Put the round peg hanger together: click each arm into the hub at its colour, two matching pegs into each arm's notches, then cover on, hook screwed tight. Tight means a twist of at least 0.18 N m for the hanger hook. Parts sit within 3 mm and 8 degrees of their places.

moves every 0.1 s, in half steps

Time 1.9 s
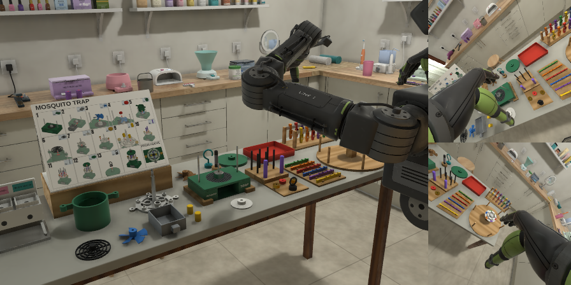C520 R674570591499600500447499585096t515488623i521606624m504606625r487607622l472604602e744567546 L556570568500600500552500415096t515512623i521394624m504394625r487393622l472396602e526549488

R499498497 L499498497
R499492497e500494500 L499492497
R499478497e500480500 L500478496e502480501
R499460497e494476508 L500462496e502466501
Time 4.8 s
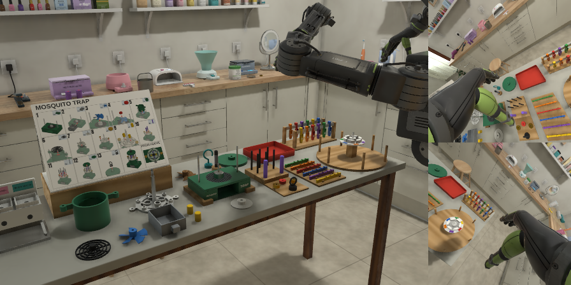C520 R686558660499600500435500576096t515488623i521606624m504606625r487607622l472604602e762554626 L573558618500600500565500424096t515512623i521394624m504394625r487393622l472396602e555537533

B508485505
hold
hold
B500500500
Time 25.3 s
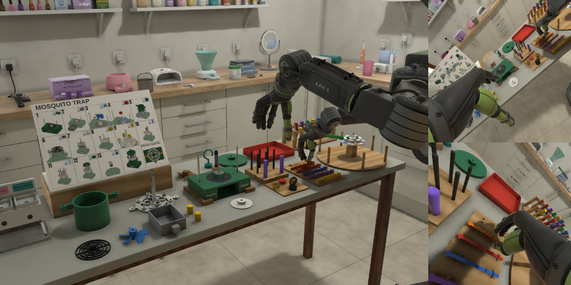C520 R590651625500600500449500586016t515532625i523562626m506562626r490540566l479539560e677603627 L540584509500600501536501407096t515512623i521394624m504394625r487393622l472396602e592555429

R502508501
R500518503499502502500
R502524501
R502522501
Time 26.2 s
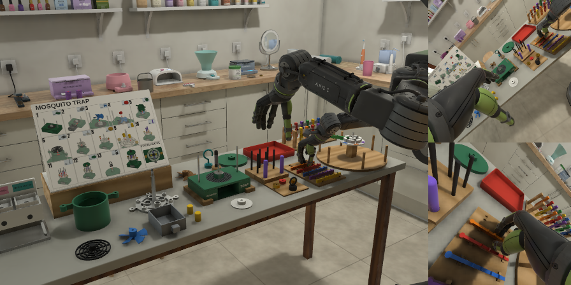C520 R590657626500600499449500586014t515533625i523561626m506561626r490540566l479539560e678605626 L540584509500600501536501407096t515512623i521394624m504394625r487393622l472396602e592555429

Rt500506500i500494500m500494500
Rt500505500i500494500m500494500
Ri500494500m500496500
Rt500503499i500498499m500498499
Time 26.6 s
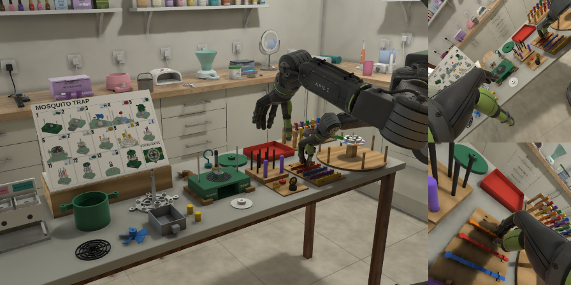C520 R590657626499600499449500586003t515537625i524555626m506555627r490540566l479539560e678605626 L540584509500600501536501407096t515512623i521394624m504394625r487393622l472396602e592555429

Rt501508497i499498498m500497497r500500499l500500499
Rt501512496i499496498m500495497r500500497l500500497
Rt501513495i499494498m500494497l501500497
Rr500500497
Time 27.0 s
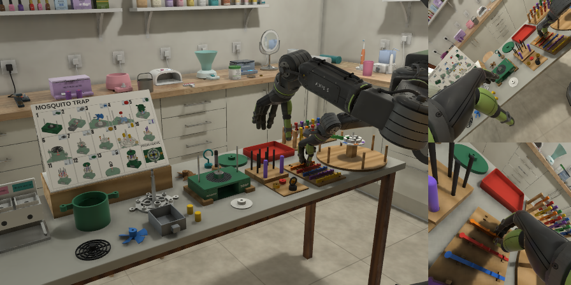C520 R590657626500600499449500586002t515539625i524555626m507555626r490540564l479539557e678605626 L540584509500600501536501407096t515512623i521394624m504394625r487393622l472396602e591555429

Rm499493497r500500497l501501497
hold
Rr500500497l500500498
R502496501t501512496r500500497l500500498
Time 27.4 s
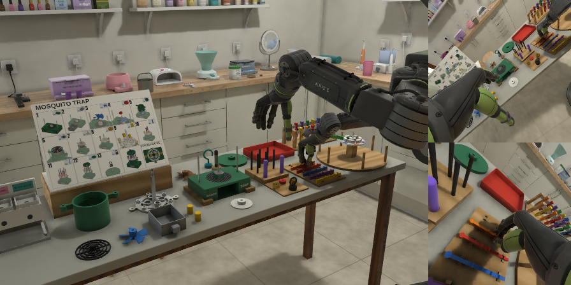C520 R590657626500600499449500586002t515539624i524555626m506555626r490540560l479540555e678605626 L540584509500600501536501407096t515512623i521394624m504394625r487393622l472396602e592555429

R502482501
R503464500r500501498l500501498
R503432500500498500500e495476521
R506406499500492500500e498464530
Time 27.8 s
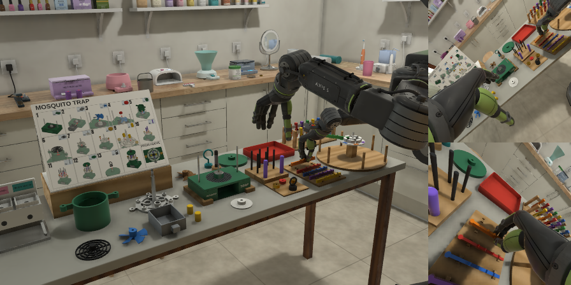C520 R590649626499600499449500586002t515539624i524555626m506555626r490541558l479540552e677603628 L540584509500600501536501407096t515512623i521394624m504394625r487393622l472396602e591555429

R514392500500474500500r499501499l500501499e514456542
R525396503500452500500e536450553
R538422502498424499500
R546452501498402499500r500501499
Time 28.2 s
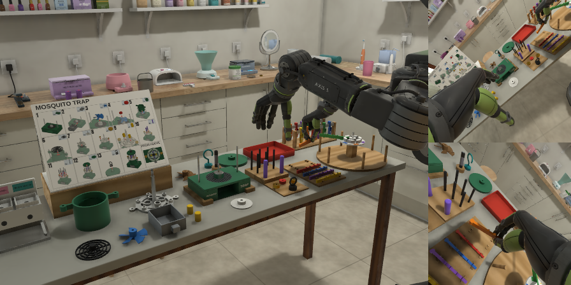C520 R594629626500600500423500563002t515539624i524555626m506555626r490542557l478541552e686593638 L540584509500600501536501407096t515512623i521394624m504394625r487393622l472396602e591555429

R552478500498394499500
R552492500499394502500e581448538
R544496499499402502500e560428537
R540496502497412500500e535426530
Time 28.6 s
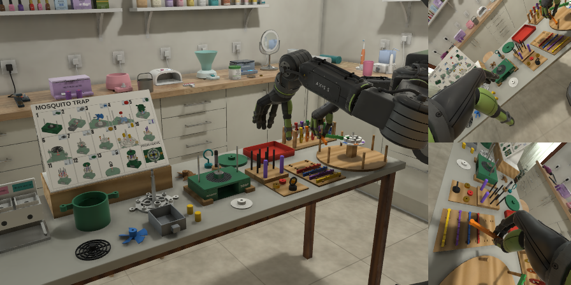C520 R605626625501600501400501492002t515539624i524555626m506555626r490542556l478541551e702581647 L541583509500600501536501407096t515512623i521394624m504394625r487393622l472396602e592555429

R539498503497416500500e520454517
R542498503497416500500
R543500501497414500500
R545498502497404500500
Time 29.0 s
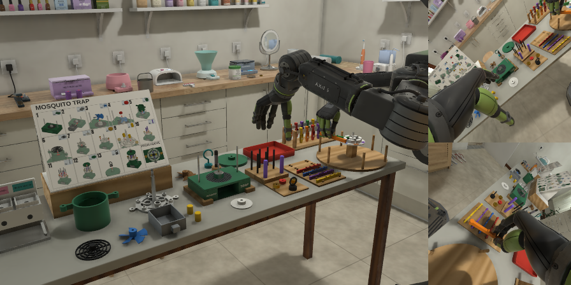C520 R613626626500600501424501435002t515539624i524555626m506555626r490542556l478541551e704576649 L540584509500600501536501407096t515512623i521394624m504394625r487393622l472396602e592555429

R549500500498394499500
R550500498498390499500
R552498500498388499500e447490495
R552498500498388499500e446480496
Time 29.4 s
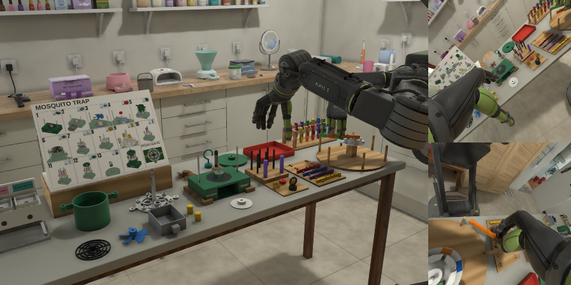C520 R623626626500600501494501400002t515539624i524555626m506555626r490542556l478541551e696576648 L540584509500600501536501407096t515512623i521394624m504394625r487393622l472396602e592555429

R553500501498388499500e453476497
R554500499498388499500e460468498
R553498501501388498500t502512496i498493497r500501499e460446501
R553500501501388498500e462420502
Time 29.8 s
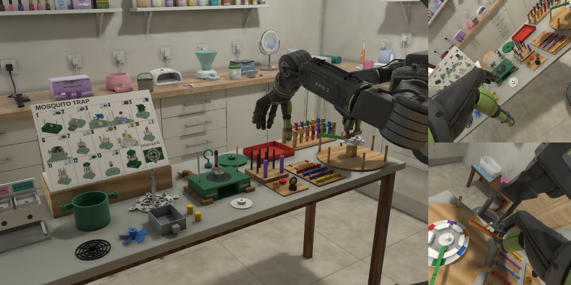C520 R634626625499600501569501428002t515539624i524555626m506555626r490543556l478541551e687568648 L540584509500600501536501407096t515512623i521394624m504394625r487393622l472396602e592555429

R553502501500390497500e468424500
R548508502500404497500e480444498
R538516502500424497500e485468497
R526524501501452498500
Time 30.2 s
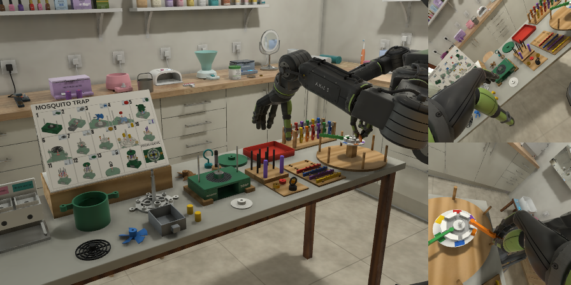C520 R644628626500600500600500490002t515538624i524555625m506555626r490543556l478541551e683555648 L540584509500600501536501407096t515512623i521394624m504394625r487393622l472396602e592555429

R513526499500478500500
R504518501500494500500
hold
hold
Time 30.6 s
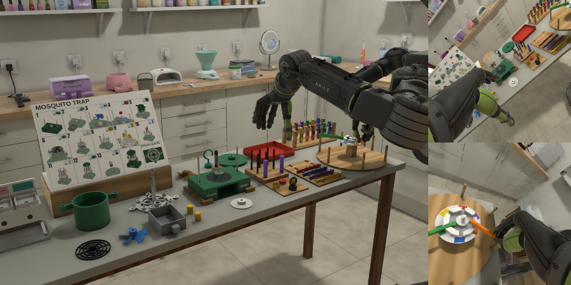C520 R645632626500600500600500500002t515538624i524555625m506555626r490543556l478541551e683557648 L540584509500600501536501407096t515512623i521394624m504394625r487393622l472396602e591555429

R503498500
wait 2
R503500500
R503502500501498498500
R503504500500498497500
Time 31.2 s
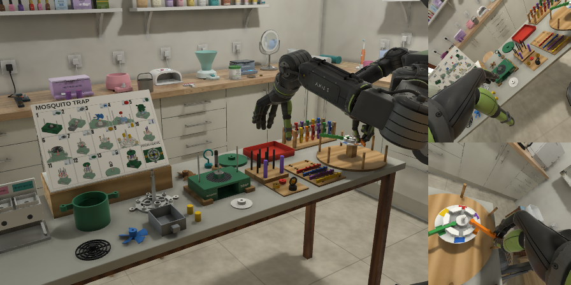C520 R645633626500600501600500501002t515538624i524555625m506555626r490543556l478541551e682557648 L540584509500600501536501407096t515512623i521394624m504394625r487393622l472396602e591555429

R503508500500498497500
R503510500500498497500
R503510500
R503508500500498500500
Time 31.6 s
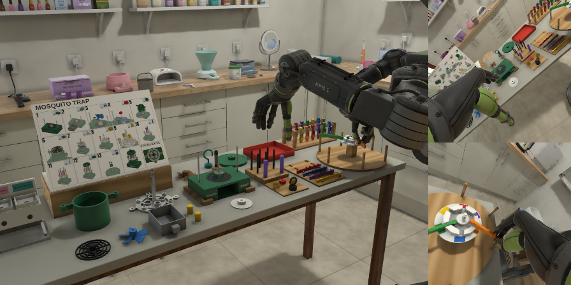C520 R645635626502600500600498502002t515538624i524555625m506555626r490543556l478541551e681559648 L540584509500600501536501407096t515512623i521394624m504394625r487393622l472396602e591555429

R503508500
R503510500
R502510501
R502508501
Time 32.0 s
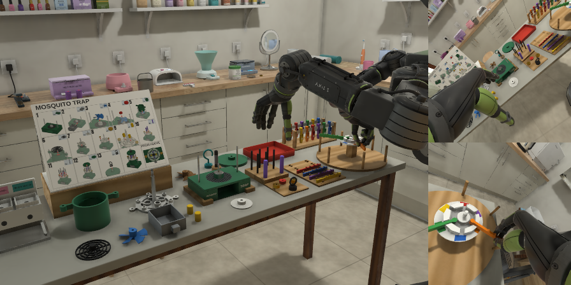C520 R645637626502600500600498503002t515538624i524555625m506555626r490543556l478541551e681560647 L540584509500600501536501407096t515512623i521394624m504394625r487393622l472396602e591555429

R503508500
R503508500
R503506500
R503498500
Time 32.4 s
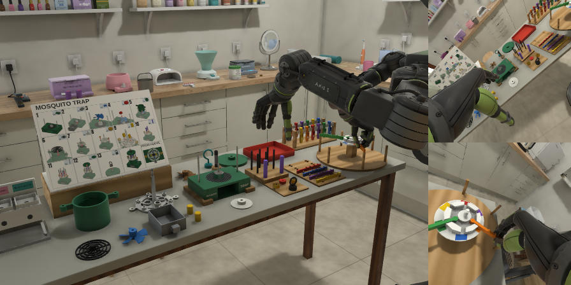C520 R645639626502600500600498503001t515539624i524555625m506555626r490543556l478541551e681561647 L540584509500600501536501407096t515512623i521394624m504394625r487393622l472396602e591555429

hold
hold
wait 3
Rt501511496i499495498m500495497
Rt500505499i500498499m500498499
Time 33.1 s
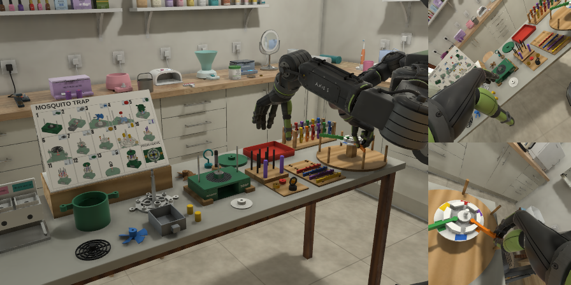C520 R645639626502600500600498503002t515538624i524555625m506555626r490543556l478541551e681561647 L540584509500600501536501407096t515512623i521394624m504394625r487393622l472396602e591555429

Rt500499500i500501500m500501500
Rt500497500i500502500m500502500
Rt500496500i500504500m500504500
Rt500495500i500505500m500506500r500499502l500499502
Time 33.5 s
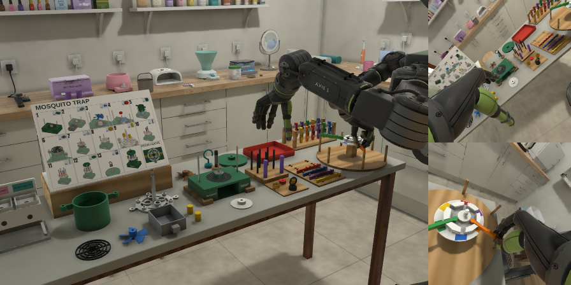C520 R645639626502600500600498503007t515536624i524557625m507557626r490543556l478541551e681561647 L540584509500600501536501407096t515512623i521394624m504394625r487393622l472396602e591555429

Rt500497500m500504500r500498506l500499503
Ri500502500r500499504l501497504
Rr500497504l501499505
R503490500r500498504
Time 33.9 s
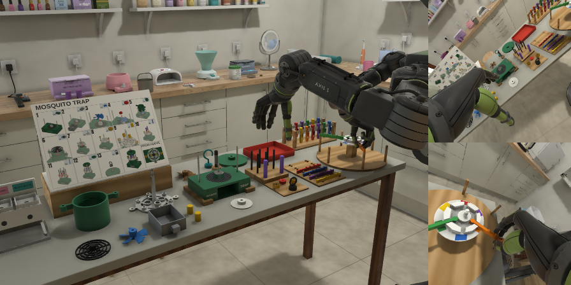C520 R645639626502600500600498503014t515533624i524561625m507561626r490541561l479539556e681561647 L540584509500600501536501407096t515512623i521394624m504394625r487393622l472396602e591555429

R502476501l500500503
R506470512
R514472529499500502500r500500502l500500502
R519484543499500504500
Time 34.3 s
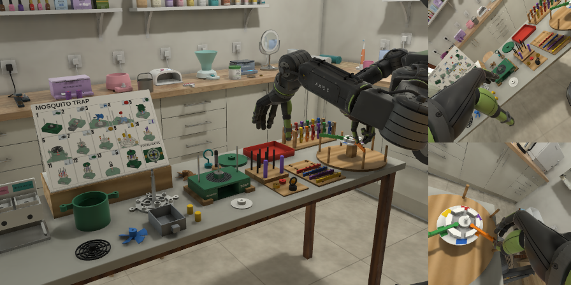C520 R646633628502600500600498503014t515533624i524561625m507561626r490539564l479539559e684558648 L540584509500600501536501407096t515512623i521394624m504394625r487393622l472396602e591555429

R522496552r500501501
R520508541500500503500r500501501
R511516522
R504520508
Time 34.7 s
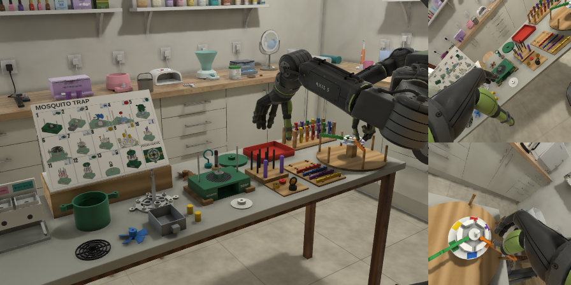C520 R649635637499600500600501503014t515533624i524561625m507561626r490540566l479539560e690558650 L540583510500600501536501407096t515512623i521394624m504394625r487393622l472396602e591555429

R502518501
R503522500
R506526499
R507526500t500496501
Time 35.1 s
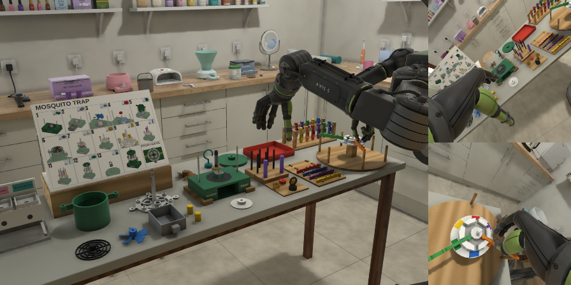C520 R648636637498600501600502503010t515536623i524561625m507561626r490540566l479539560e689558650 L540584509500600501536501407096t515512623i521394624m504394625r487393622l472396602e592555429

Rt500495502
Rt500494502
Rt500493503
R507524500t500492503i500501500m500501500
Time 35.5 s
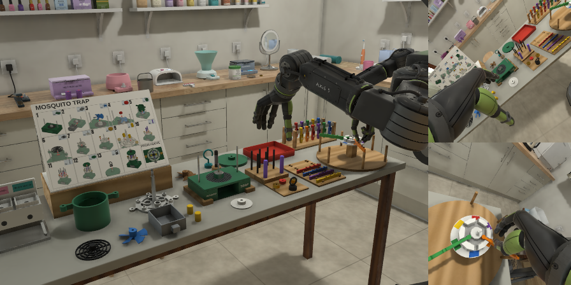C520 R649636637498600501600502503011t515536623i524561625m507561626r490540566l479539560e690558650 L541584509500600501536501407096t515512623i521394624m504394625r487393622l472396602e591555429

R507514500t500491503
R507500500t500490502
R504486501t500491502e496486499
R500470500498502499500
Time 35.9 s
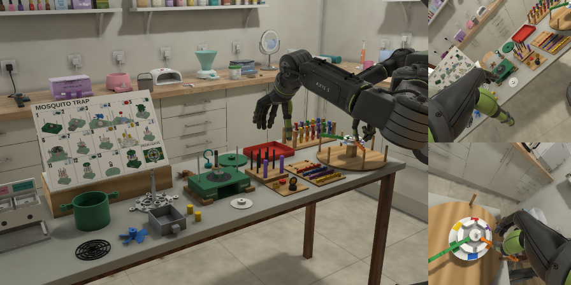C520 R650634637499600500600501503020t515527625i524562625m507562626r490540566l479539560e690557650 L541583510500600501536501407096t515512623i521394624m504394625r487393622l472396602e591555429

R491468496500518500500t500502500
R484478491501538498500t500505499
R474488489501562498500
R465494487500586500500t500503499e490512498
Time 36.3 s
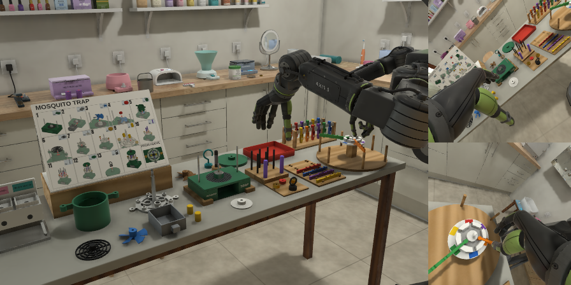C520 R646630636500600501597501476017t515530625i524562625m507562626r490540566l479539560e689557650 L540584509500600501536501407096t515512623i521394624m504394625r487393622l472396602e592554429

R456498486500600500500e494514498
R454498485500606500500e504516501
R454498482499608502500e519514504
R455500483500610503500e531510507
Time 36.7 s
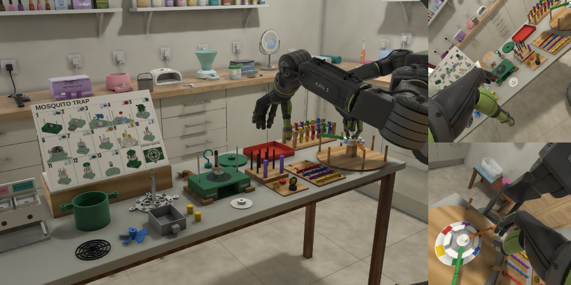C520 R635629632500600501553500415016t515531625i524562625m507562626r490540566l479539560e689559650 L540583509500600501536501407096t515512623i521394624m504394625r487393622l472396602e591555429

R454500482502610501500e543506508
R454498482502610501500e550502508
R453498484500610503500e553498508
R453498484500608503500e547490506
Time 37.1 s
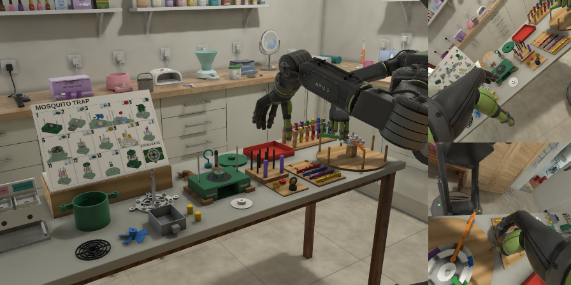C520 R625630629501600501473501404016t515531625i524562625m507562626r490540566l479539560e699560652 L540584509500600501536501407096t515512623i521394624m504394625r487393622l472396602e591556429

R457498484500598503500e534480504
R463496486500586503500e519462504
R469498488500578503500e504448501
R475498490500564503500
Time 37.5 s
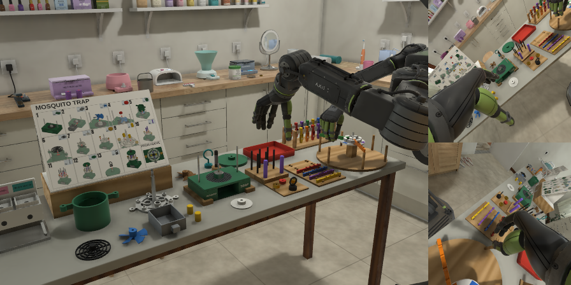C520 R616630626502600500419501441016t515531625i524562625m507562626r490540566l479539560e702553652 L540584509500600501536501407096t515512623i521394624m504394625r487393622l472396602e591556429

R480496491500550503500
R484498491502542501500
R486498492502542501500e471462492
R486498492500540500500e487496498
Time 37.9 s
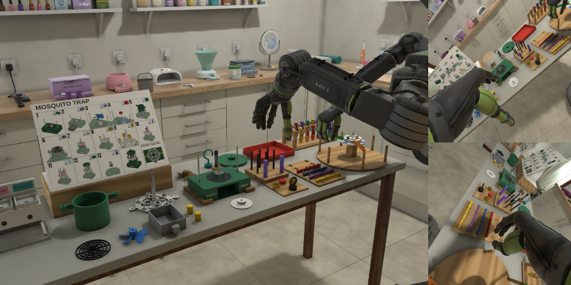C520 R612630624501600500404501472016t515531625i524562625m507562626r490540566l479539560e697543651 L540584509500600501536501407096t515512623i521394624m504394625r487393622l472396602e591555429

R481498489500548500500e501544506
R475500490500562500500e498582506
R469498493502572501500e490598500
R465500490502582501500e461590490
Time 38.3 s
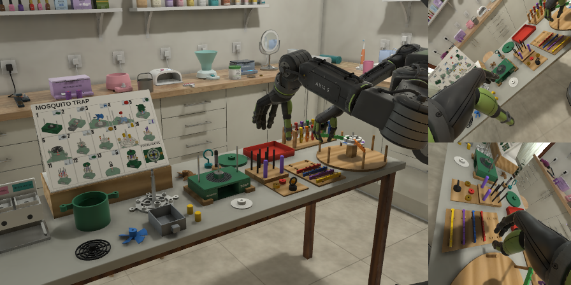C520 R606630622501600499401501514016t515531625i524562625m507562626r490540566l479539560e695557651 L540583509500600501536501407096t515512623i521394624m504394625r487393622l472396602e592555429

R458504487502598501500e420570475
R455520483502600501500e391554460
R460544484503592500500
R474566489503568500500
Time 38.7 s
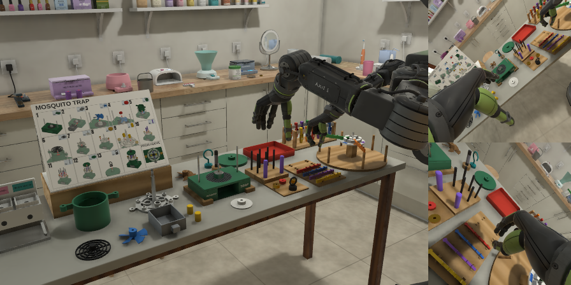C520 R596634619500600499433501575016t515531625i524562625m507562626r490540566l479539560e676570644 L540584509500600501536501407096t515512623i521394624m504394625r487393622l472396602e591555429

R487580494503540500500
R497574498503520500500
R503554500e487528481
R504530498e496512492
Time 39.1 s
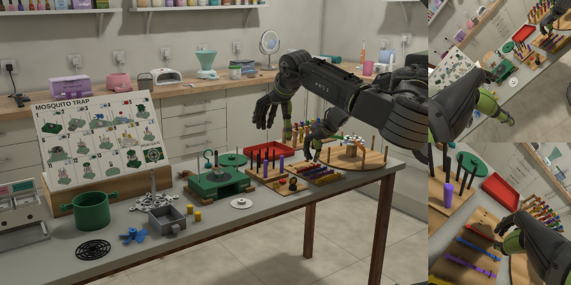C520 R594650618500600500450500586016t515531625i524562625m507562626r490540566l479539560e670581637 L540583510500600501536501407096t515512623i521394624m504394625r487393622l472396602e591555429

Re495502497
R503502500
hold
hold
hold
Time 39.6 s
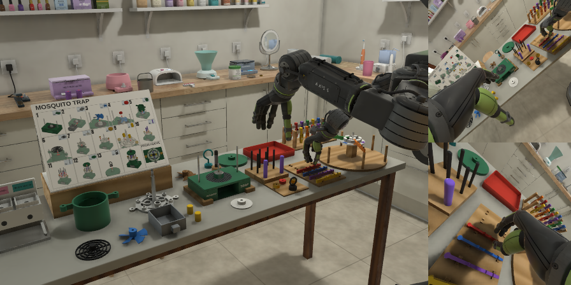C520 R594651618500600500449500586016t515531625i524562625m507562626r490540566l479539560e670581637 L540584509500600501536501407096t515512623i521394624m504394625r487393622l472396602e591555429

R503508500499500502500
R502520497
R502524497
R501522498
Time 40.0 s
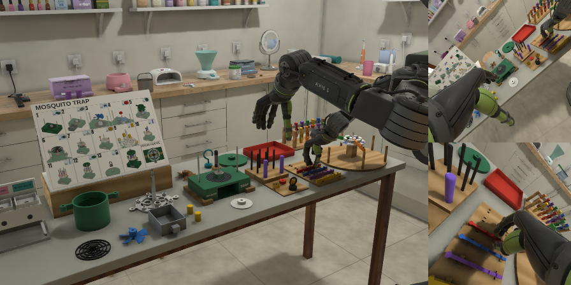C520 R594655618500600500449500586016t515531625i524562625m507562626r490540566l479539560e670583636 L540584509500600501536501407096t515512623i521394624m504394625r487393622l472396602e591555429

R503514500
hold
R503498500499500502500
Rt500506500i500495500m500494500
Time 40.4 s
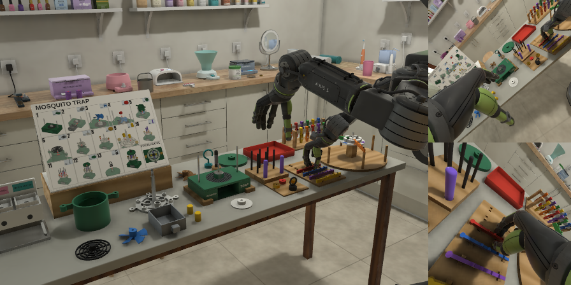C520 R594657618500600499449500586016t515531625i524562625m507562626r490540566l479539560e670585636 L540584509500600501536501407096t515512623i521394624m504394625r487393622l472396602e591555429

hold
Rt500506500i500495500m500494500
Rt500505500i500495500m500494500
Rt500505500i500495500m500499500
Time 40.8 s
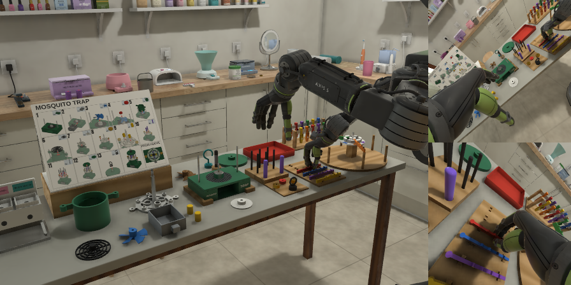C520 R594657618499600499449500586004t515537625i524557626m507556626r490540566l479539560e670585636 L540584509500600501536501407096t515512623i521394624m504394625r487393622l472396602e591555429

Rt500502499i500497500m500498499
R503498500t500506498i499498499m499496498r500500499l500500499
Rt501510496i498496498m499493497r500500497l500500497
Rt501513495i498495497m499492496l501500497
